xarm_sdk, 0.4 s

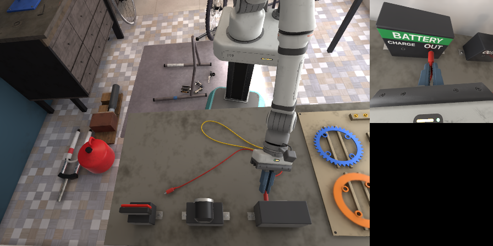R 718 167 923, 76 -2 -65, 24 -92 31, 6. Camera 924 51 1635, -47 -24 -85, -27 96 -12
arm.set_servo_cartesian([717.8, 166.5, 923.3, 154.9, -44.0, 32.5])
arm.set_gripper_position(45)

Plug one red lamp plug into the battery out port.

arm.set_servo_cartesian([742.0, 172.1, 924.4, 154.4, -45.0, 33.4])
arm.set_gripper_position(1)
